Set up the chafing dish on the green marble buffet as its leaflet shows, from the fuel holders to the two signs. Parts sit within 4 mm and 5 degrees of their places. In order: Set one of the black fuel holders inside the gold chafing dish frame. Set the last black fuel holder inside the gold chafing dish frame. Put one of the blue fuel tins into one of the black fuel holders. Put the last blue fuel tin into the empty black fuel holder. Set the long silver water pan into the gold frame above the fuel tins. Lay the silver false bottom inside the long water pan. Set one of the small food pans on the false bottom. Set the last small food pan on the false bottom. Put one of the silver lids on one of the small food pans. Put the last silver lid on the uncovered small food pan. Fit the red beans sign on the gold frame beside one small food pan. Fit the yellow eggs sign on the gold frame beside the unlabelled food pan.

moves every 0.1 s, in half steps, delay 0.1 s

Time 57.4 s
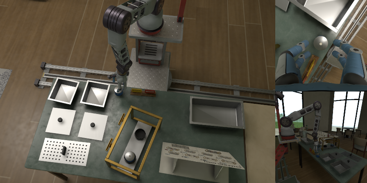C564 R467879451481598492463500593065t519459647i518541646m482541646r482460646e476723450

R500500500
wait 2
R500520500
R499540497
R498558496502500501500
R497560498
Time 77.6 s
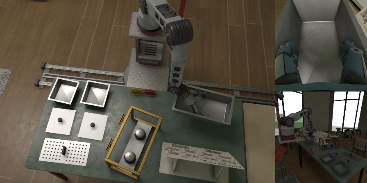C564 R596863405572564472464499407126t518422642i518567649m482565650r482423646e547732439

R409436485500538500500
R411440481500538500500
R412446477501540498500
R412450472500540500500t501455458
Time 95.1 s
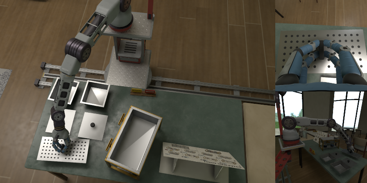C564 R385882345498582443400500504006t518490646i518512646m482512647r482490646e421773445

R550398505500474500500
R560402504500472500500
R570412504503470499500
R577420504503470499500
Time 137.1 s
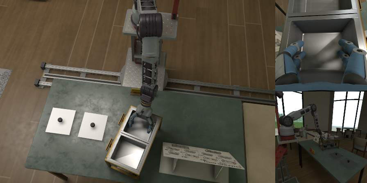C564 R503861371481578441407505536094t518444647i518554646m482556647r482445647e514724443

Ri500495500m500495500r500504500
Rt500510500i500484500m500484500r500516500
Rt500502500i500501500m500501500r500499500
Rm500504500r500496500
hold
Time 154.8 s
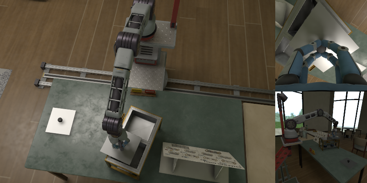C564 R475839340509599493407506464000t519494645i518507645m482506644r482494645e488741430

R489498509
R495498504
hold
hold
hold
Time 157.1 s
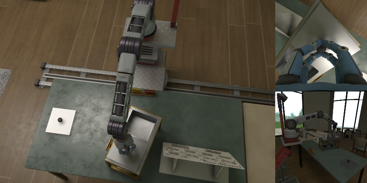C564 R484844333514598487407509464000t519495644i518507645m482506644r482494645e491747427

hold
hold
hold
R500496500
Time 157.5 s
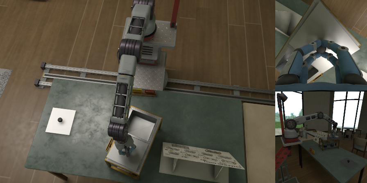C564 R484844333513599490407509464000t519495644i518507645m482506644r482494645e491750426

R499480502
R490468508
R480466515
R470478523
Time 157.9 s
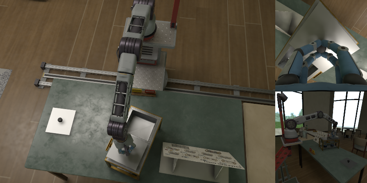C564 R483840334513599490407509464000t519495645i518507645m482506644r482494645e491747427

R465492527
R461496529
R461498529
R469498525
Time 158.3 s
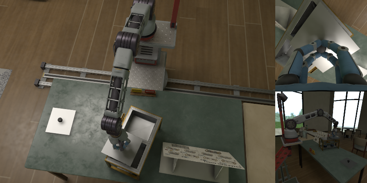C564 R476839339513599490407509464000t519495645i518507645m482506644r482494645e488741430

R476500518
R487500508
hold
hold
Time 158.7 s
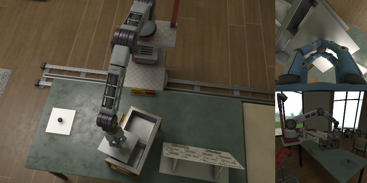C564 R472839342513599490407509464000t519495645i518507645m482506644r482494645e485738432

hold
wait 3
R514500490497498498500
R532504478496496495500
R548508467493494493500
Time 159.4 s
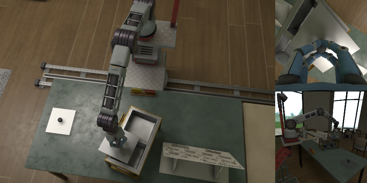C564 R474839341514598489407510463000t519495644i518507645m482506644r482494645e485738432

R552510463493494493500
R547508466493496496500
R538506472
R522502486
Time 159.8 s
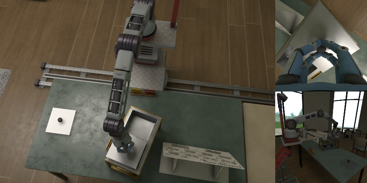C564 R484841334518597486409511460000t519495644i518507645m482506644r482494645e489743429

hold
hold
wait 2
R500504500
R500512500
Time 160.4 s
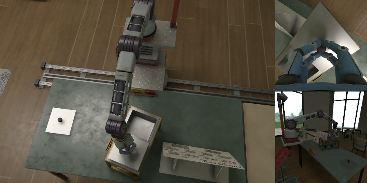C564 R485841333518597486409511460000t519495644i518507645m482506644r482494645e490745428

R502516501
R502514501
R499508504
R496504507503498499500
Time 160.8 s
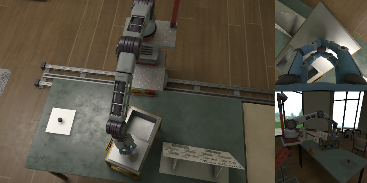C564 R486844333519597486409511460000t519495644i518507645m482506644r482494645e490746427

R497502505506498502500
R501506498508500503500
R503508495508500503500
R502506494505500503500
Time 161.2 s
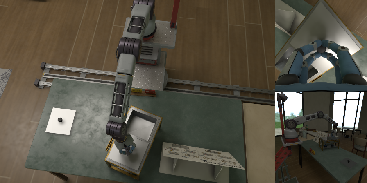C564 R485845333518598489409512459000t519495644i518507645m482506644r482494645e490748427

R501504496503500502500
hold
hold
R500500500t499504498i500492496m500494497r500508496
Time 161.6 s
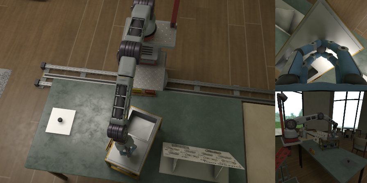C564 R485846333516598492409512460000t519495644i518507645m482506644r482494645e491752425

Rt499503500i500495498m500496499r500505498
Rt499501500i500497499m500498500r500503499
Ri500498499m500499500r500502499
Rt499498500i500500499m500502500r500499499
Rt499492501i500506500m500507501r500494500
Rt499489501i500510501m500511502r500490501
Rt499489501i500510501m500511502r500490501
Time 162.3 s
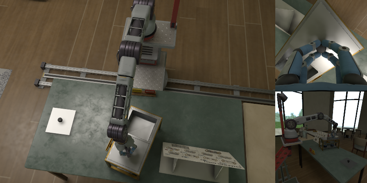C564 R485846332516598492409512460005t519490646i518511646m482510645r482490645e491752425

Rt500493501r500492501
Rt500498501m500503501r500497501
Ri500501500
Rt500501500
Ri500499500m500499500
hold
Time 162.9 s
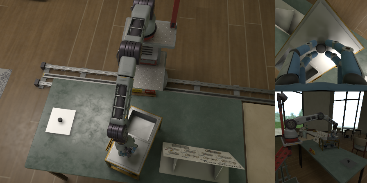C564 R485846333516598492409512460020t518482647i518518646m482518647r482482647e491752425

hold
R500478500
R496456502500502500500t500499500i500501500m500501500r500499500
R477448523501510503500t500496500i500504500m500504500r500496500
R454460546502520504500t500499500i500501500m500501500r500499500
R442474557502524504500t500496500i500504500m500504500r500497500
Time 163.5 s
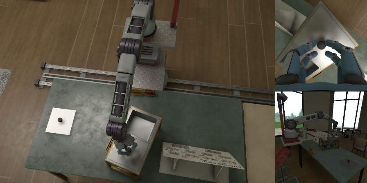C564 R484839334516598491408511462022t518481647i518519646m482519647r482481647e490746427

R445488552502524504500t500496500i500504500m500504500r500496500
R458498541502518504500
R471500529502512501500
R486500514
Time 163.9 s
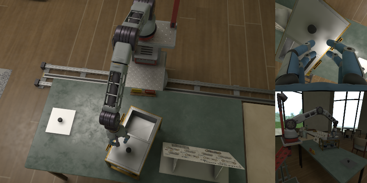C564 R473836344511599490403509477031t518476647i518523646m482523647r482477647e486733434

hold
hold
R500500500
hold
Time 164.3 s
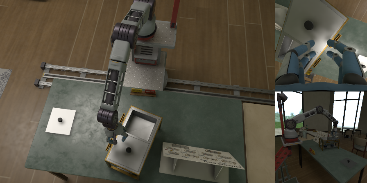C564 R472836346511599490403509479032t518476647i518524646m482524647r482476647e485732435

B500496500
B500487500
B500474500
B500460499
B500448499
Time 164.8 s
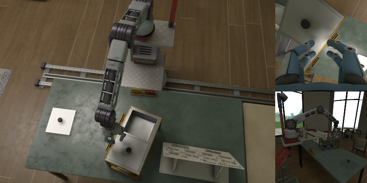C564 R467836347511599491403509479032t518476647i518524646m482524647r482476647e481732435

B500439499
B501434500
B501433500
B500435500
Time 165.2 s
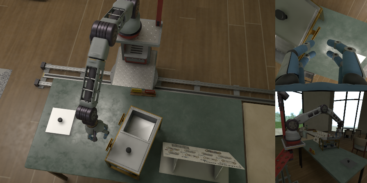C564 R443836350511599490403509480032t518476647i518524646m482524647r482476647e458732439

B500441499
B501449499
B501460499
B500472500
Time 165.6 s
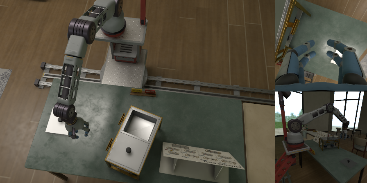C564 R419836354511599490403509480032t518476647i518524646m482524647r482476647e433732442

B500487500
hold
hold
hold
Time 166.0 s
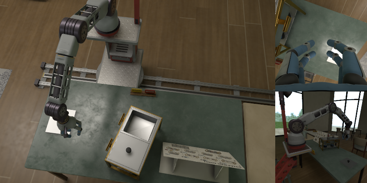C564 R411836355511599490403509480032t518476647i518524646m482524647r482476647e425732443

hold
hold
R484506516500504500500
R469514532502508501500
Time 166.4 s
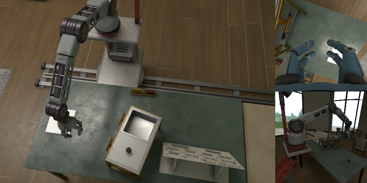C564 R412836355511599490402509480032t518476647i518524646m482524647r482476647e426732443

R448528552502514504500
R438544560502520504500
R431556567502526504500
R429560570504528505500
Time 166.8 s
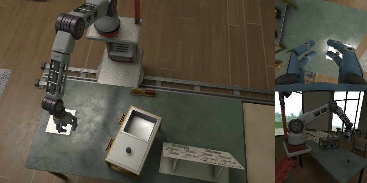C564 R401843365508599490401508491032t518476647i518524646m482524647r482476647e421729446

R430564571504530505500
R429564570505532503500
R430568568507532504500
R431568567507530504500
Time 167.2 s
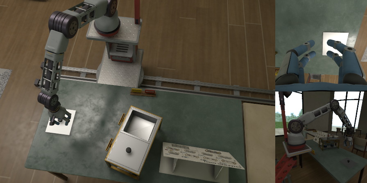C564 R386856380504600492401505513032t518476647i518524646m482524647r482476647e413729449

R436572563504528505500
R441574559505526503500
R452572547505522503500
R464566536503516502500
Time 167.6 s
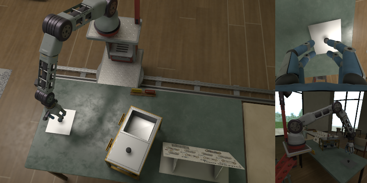C564 R374870392500600496405502532032t518476647i518524646m482524647r482476647e404735450

R479552520502510501500
R489538509502508501500
R496520502
hold
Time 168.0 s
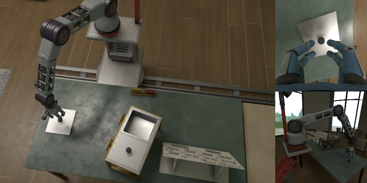C564 R370880396499600497408500539032t518476647i518524646m482524647r482476647e400742449

hold
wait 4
R503500499
hold
hold
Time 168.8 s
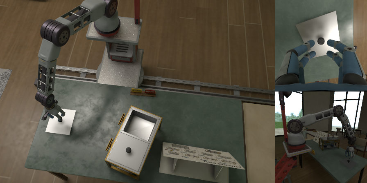C564 R370880396499600497408500539032t518476647i518524646m482524647r482476647e400743448

hold
R500520500
R500540500
R501558498
R499560497
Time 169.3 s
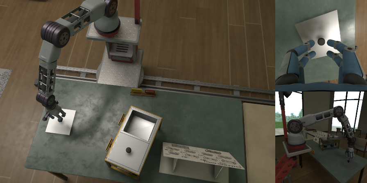C564 R370884396499600497408500539032t518476647i518524646m482524647r482476647e399746447

R500556500
R500542500
R500522500
hold
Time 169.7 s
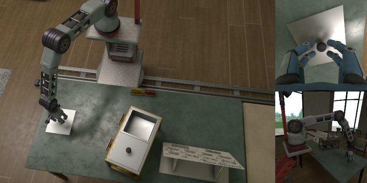C564 R370895396499600497408500539032t518476647i518524646m482524647r482476647e398754445

hold
Rt500502500i500499500m500497500r500503500
Rt500506500i500495500m500494500r500506500
hold
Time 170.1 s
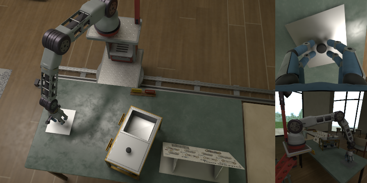C564 R370896396499600497408500539031t518477647i518523646m482523647r482477647e398755445

Rt500506500i500495500m500494500r500506500
Rt500506500i500495500m500494500r500506500
Rt500506500i500495500m500494500r500506500
Rt500506500i500495500m500494500r500506500
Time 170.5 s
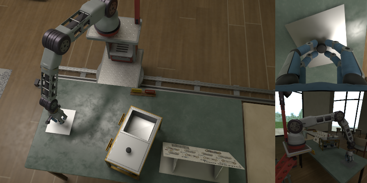C564 R370896396499600497408500539016t518485647i518517647m482516647r482484647e398755445

Rt500506500i500495500m500494500r500506500
Rt500506500i500495500m500494500r500506500
Rt500503499i500495500m500493499r500506499
Rt500500499i500495500m500493499r500506499
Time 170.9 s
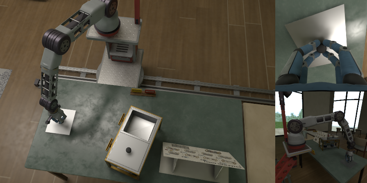C564 R370896396499600497408500539005t518491647i518512647m482511648r482490647e398755445

Ri500494500
Ri500494500
Rt500503499i500496498m500495498r500504498
Rt500507498i500492496m500490496r500510496
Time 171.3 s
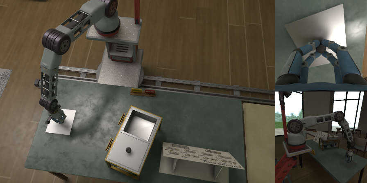C564 R370896396499600497408500539003t519489647i518509648m482507648r482492648e398755445

Rt500510496i500487493m500485493r500515493
Rt500510496i500486493m500484492r500516492
Rt499507497i500488495m500487494r500513494
Rt499505498i500491496m500489495r500511495
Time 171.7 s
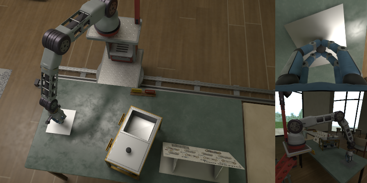C564 R370896396499600497408500539000t520493646i518507646m482506647r482494647e398755445

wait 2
R504478498499498502500
R512454496499494502500
R533428491500488500500
R558420486501482498500
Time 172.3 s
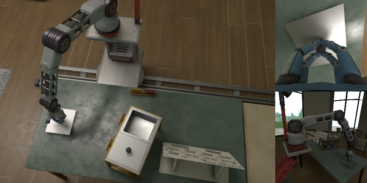C564 R371892396498600496407500537000t519493646i518507646m482506647r482493647e399751445

R579420479500476500500t499506497i500489495m500488494r500512494
R591426477500474500500t499507497i500488495m500487494r500514494
R597434474500472500500t499508496i500487494m500485493r500515493
R600438473500470500500
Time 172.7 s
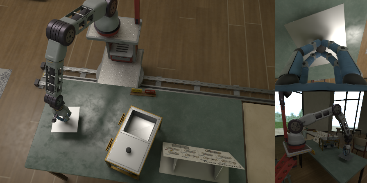C564 R385876392499600496403500523000t519493646i518507646m482506647r482494647e410738446

R603442473500466500500
R603442473501466498500
R603442473501466498500
R603442473500466500500
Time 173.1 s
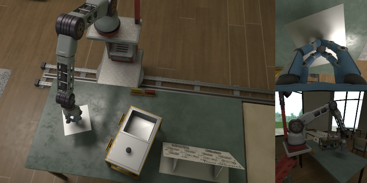C564 R406864386500600496400500500000t519493646i518507646m482505647r482494647e423728446

R603442473500464500500
R603444473500462500500
R603444473501462498500
R604442474501464498500
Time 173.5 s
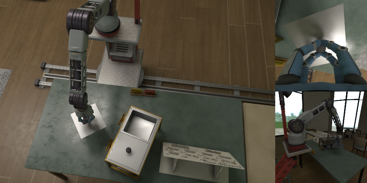C564 R426853381500600496403499475000t519494646i518507646m482505647r482494647e436721447

R603442473500464500500
R603442473500464500500
R604444471500466500500
R603444473500468500500
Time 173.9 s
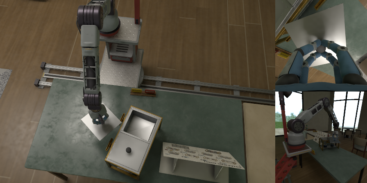C564 R447841375501600497413499451000t519494646i518507646m482505647r482494647e448717449

R606448472500468500500
R606454472501470498500
R608472472501472498500
R606494472500474500500
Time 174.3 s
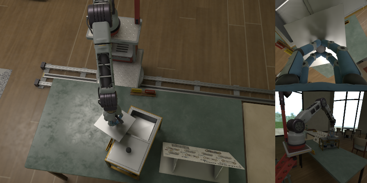C564 R469831369501600498426499433000t519494646i518507646m482505647r482493647e459717450

R582524478498478499500
R553548485498484499500
R526550493500490500500
R516536498500494500500
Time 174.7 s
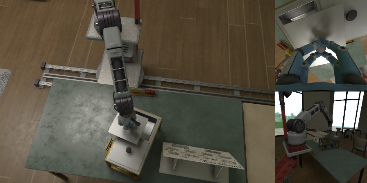C564 R485834365502600498437500422000t520494646i518507646m482505647r482493647e468724446

R504516501
R502506501
R500500500
hold
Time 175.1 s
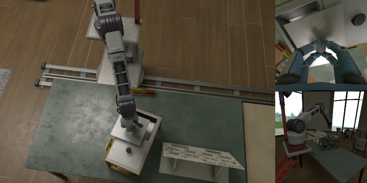C564 R487839364502600498439500421000t520494646i518507646m482505647r482493647e469727445

hold
R517500507497500498500
R533502515495502497500
R552504523492502497500
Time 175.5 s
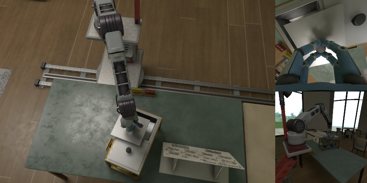C564 R488840365503600497439499421000t520494646i518507646m482505647r482493647e469727445

R556506524492502497500
R550504522
R538504516
R520508509
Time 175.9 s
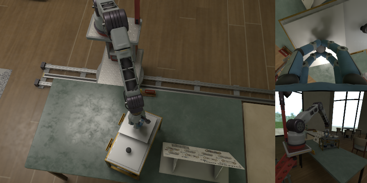C564 R499841369504600493438497422000t520494645i518507646m482505647r482493647e475724448

R509514504
R500516500
R500514500
R498508503
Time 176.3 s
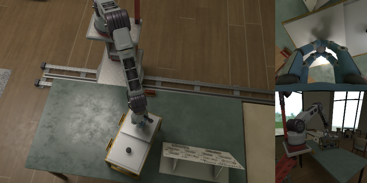C564 R502843370504600493438497422000t520494645i518507646m482505647r482493647e476725448

R497504508503500499500
R497502505506500502500
R500506500509500504500
R503508495508500503500
